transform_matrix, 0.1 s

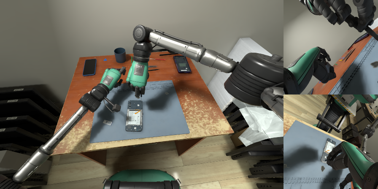R 472 0 854, 14 0 -99, -97 21 -13, 0, tips 13 38 124, 21 51 124, 5 52 121, -9 33 67, -19 34 62. L 590 99 824, 73 -26 -63, -52 38 -76, 10, tips 17 -29 107, 18 -65 108, 6 -43 74, -10 -40 66, -21 -40 60. Base. Head 0 44. Camera 148 0 1258, 60 0 -80, 0 -100 0
right matrix: -0.213 -0.968 0.136 0.472 -0.977 0.214 -0.003 0.000 -0.026 -0.133 -0.991 0.854; gripper: 0.000; thumb: 0.013 0.038 0.124; index: 0.021 0.051 0.124; middle: 0.005 0.052 0.121; ring: -0.009 0.033 0.067; little: -0.019 0.034 0.062
left matrix: -0.440 -0.524 0.730 0.590 -0.887 0.383 -0.259 0.099 -0.144 -0.761 -0.633 0.824; gripper: 0.010; thumb: 0.017 -0.029 0.107; index: 0.018 -0.065 0.108; middle: 0.006 -0.043 0.074; ring: -0.010 -0.040 0.066; little: -0.021 -0.040 0.060
base: 0.000 0.000 0.000
head: 0.003 0.766

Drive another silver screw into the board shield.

right thumb: 0.014 0.047 0.122; index: 0.020 0.047 0.122; middle: 0.005 0.048 0.120; little: -0.018 0.034 0.063
left thumb: 0.017 -0.028 0.107; ring: -0.010 -0.040 0.065
head: 0.004 0.766
